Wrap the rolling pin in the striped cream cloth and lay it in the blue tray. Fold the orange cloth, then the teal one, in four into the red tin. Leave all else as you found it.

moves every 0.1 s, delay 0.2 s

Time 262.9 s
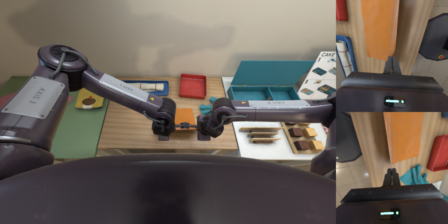C561 R537662314500595531500469595002e608567289 L493662314500595531500531405002e432558314 E500562

hold
hold
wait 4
R498503513496500500500 L498503514496500500500
R497507529492500500500 L497508529492500500500
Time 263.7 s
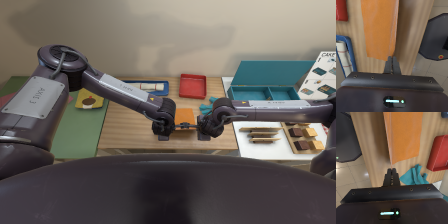C561 R537662314500595531500469595002e608567288 L493662314500595531500531405002e432558314 E500562

R496512539489500500500 L496512539489500500500
R496515543487500500500 L495516543487500499500e500500500
R496518543486500500500 L495519542486500499500
R496522539486500500500e460506526 L496521539486500500500
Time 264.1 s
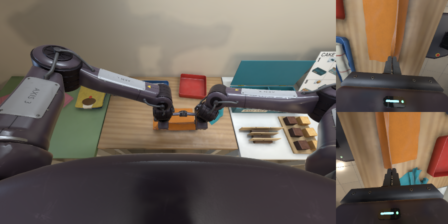C561 R536667330500599516500484599002e600568296 L492667330499599515500515401002e430558314 E500562

R497525533487500500500 L497525533487500500500
R499525528488500500500 L497526527488500500500
R499524521490500500500 L497524521490500500500e543521494
R499520517492500499500 L498520517492500500500
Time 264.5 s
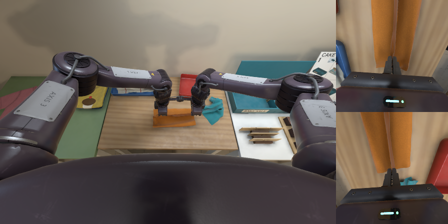C562 R535678345499600494499506600002e582572305 L490678345500600494500494400002e441565313 E500562

R500512510495500499500 L499511511496499500500
R500503503 L499503503499499500500
R501499499
hold
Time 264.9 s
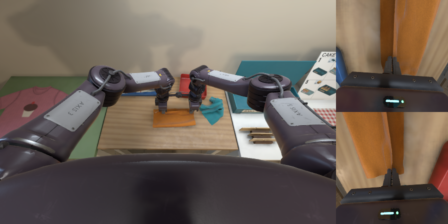C562 R534684350500599485499515599002e569576308 L490684350500599486501486401002e454571310 E500562

hold
hold
hold
R501500498 L498499498
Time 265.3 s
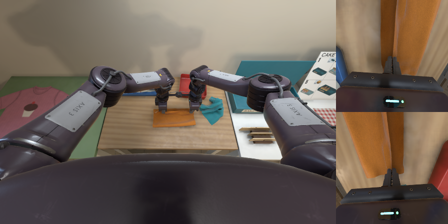C561 R534684351500599486499514599002e569576308 L490684350500599486501486401002e454571310 E500562

hold
hold
L498499498
hold
R500499499500500500516 L498499498500500500516
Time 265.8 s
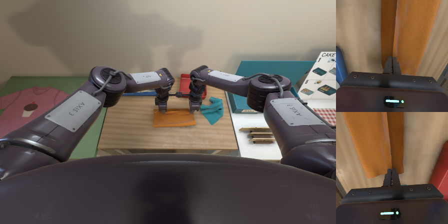C561 R535684351500599486499514599002e569576308 L490684350500599486501486401002e454571310 E500562

hold
hold
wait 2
R499499498
hold
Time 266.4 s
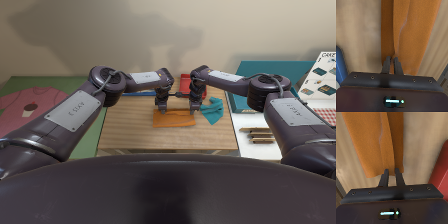C561 R535685351500599486499514599018e569576308 L490684350500599486501486401018e453571310 E500562

hold
R499496499 L499496498
R499486499501500500500 L498486499
R500480499503500500500 L496480498502498500500
R500485495505500500500 L493484494506493500500
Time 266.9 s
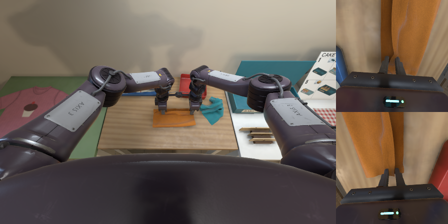C562 R535683351500599486499514599018e571574308 L490683350500599486501486401018e452570311 E500562

R499491490508500500500 L490492490508490500500
R498495488509500500500 L489496489509489500500
R499497489509500500500 L490497489509489500500
R499498490508500500500 L490498489508490500500
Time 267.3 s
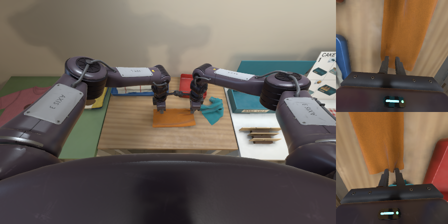C562 R535678348500600496499504600018e582572305 L487678348501600495512495401018e436565313 E500562

R499498491507500500500 L492498491507492500500
L495499494
L498499498501499500500
R500500499
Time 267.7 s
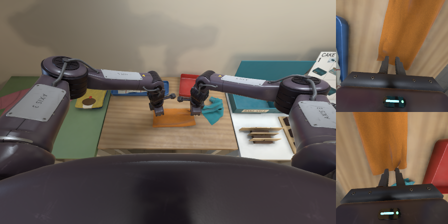C561 R534677345500600507499493600018e588572303 L483677344500600507525507403018e428565312 E500562

L500500499
hold
hold
L500499498
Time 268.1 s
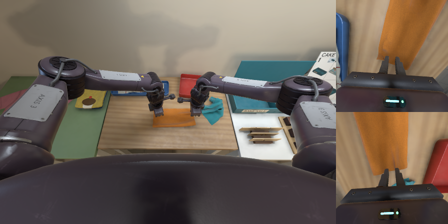C561 R534677345500600507499493600018e588572302 L483677344500600507525507403018e428565312 E500562

L501499499
R499499499 L501499499
hold
hold
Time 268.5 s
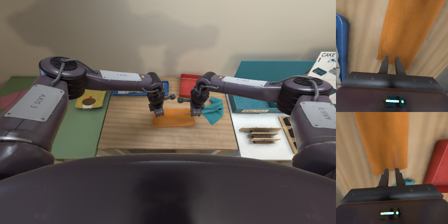C561 R534677345500600507499493600018e588572302 L484677344500600507525507403018e428565312 E500562

R500499499501500500490 L499499499500500500490
hold
R500499498
hold
hold
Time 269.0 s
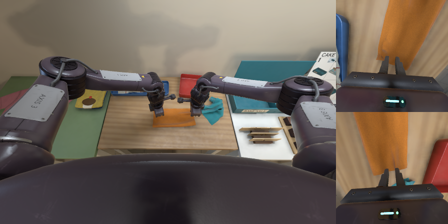C561 R534677345500600508499492600018e588572302 L483677344500600507525507403005e428565312 E500562

hold
hold
R500503497499500500500 L499503498499495500500
R500508495497500500500 L498508498497489500500
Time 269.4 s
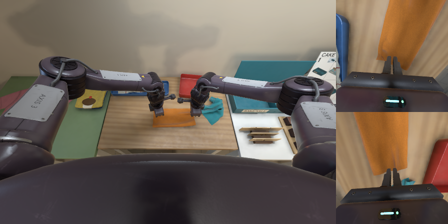C561 R534677345500600507499493600005e588572302 L483677344500600507525507403005e428565312 E500562

R500512494496501500500 L497512498497487500500
R500514494497501500500 L497514498497487500500e510511498
R500516495498501500500 L498516498498490500500
R501517497 L499517498499495500500
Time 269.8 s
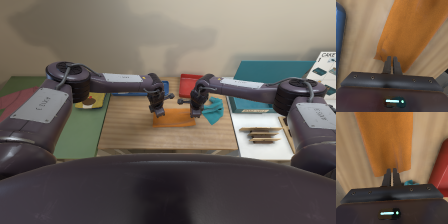C561 R535682343500600503500497600005e586575302 L483682344499600502542503409005e431569311 E500562

R500511498 L499512498
L499504499
hold
R500501499
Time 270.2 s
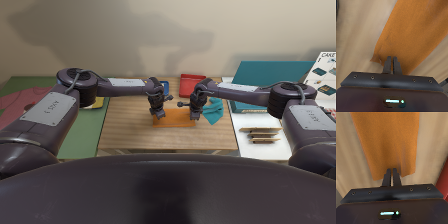C561 R535687342500600502501498600005e584577302 L482687344499600501546502411005e433573310 E500562

hold
R500501501500500500540 L499500501500500500540
R500501506500500500540 L496500505500500500540
R500500510500500500540 L494500509500500500540
R500500512500500500540 L494500511500500500540
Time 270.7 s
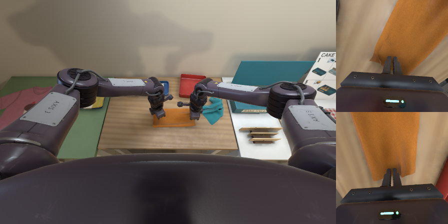C561 R535687344500600502501498600007e583577303 L482687345499600501546502411005e433573311 E500562

R500500512500500500540 L493499511501500500540
R500500511500500500536 L494499510501500500540
R499500509 L495499508500500500540
L497499504
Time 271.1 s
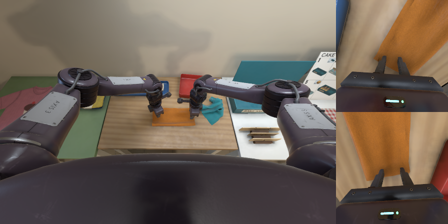C561 R535687349500600501501499600058e580577304 L479687350499600502547502412046e434573310 E500562

R499494499501501500500 L498494499
R496480498501503500500 L496479497501499500500
R489473498501509501500e504489504 L490470494502496499500
R477480495502519501500 L479475488503492499500e465483498
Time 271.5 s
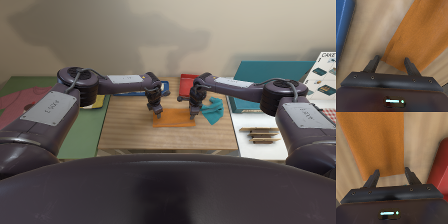C562 R534684350499600501503499600072e580576304 L478683350499600502547502412072e431570311 E500562

R467491492502526501500 L471483484504489498500e460487493
R462495492502528502500 L468486483505488498500
R463497493502529502500 L468487483505488498500
R465496493502529503500 L469487483504488498500
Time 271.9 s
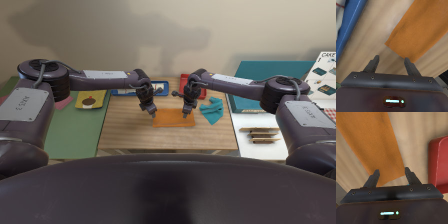C561 R522678348498600505537496593072e577577305 L467674345501600508560506420072e413564308 E500562

R466496492502529503500 L470487483504488498500
R466497492501529502500 L470487483504488498500
R465497493501529502500 L469488483504488498500e468490477
R465496493502529503500 L468488483505488499500
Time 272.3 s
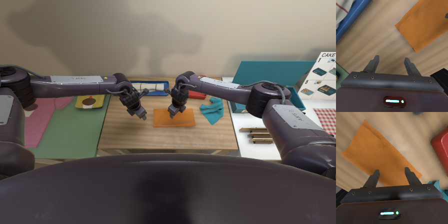C561 R506677345498600508574496567072e569582305 L453669338502599515574509433072e395561298 E500562

R466496493503529503500 L469487483505488499500
R466496492502529502500 L470487483504488498500
R468496493502528502500 L472488484504489498500
R473497494502523502500e473503498 L476490486504491499500
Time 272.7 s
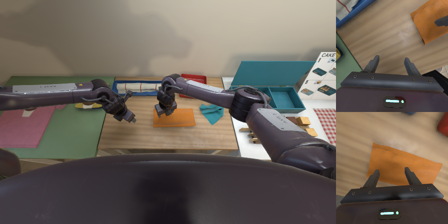C561 R490675342499599512596498528072e557587304 L440663331501598522585511449072e382556285 E500562

R482498495501516502500 L484492490503493499500
R493498498501508501500 L493495495
hold
hold
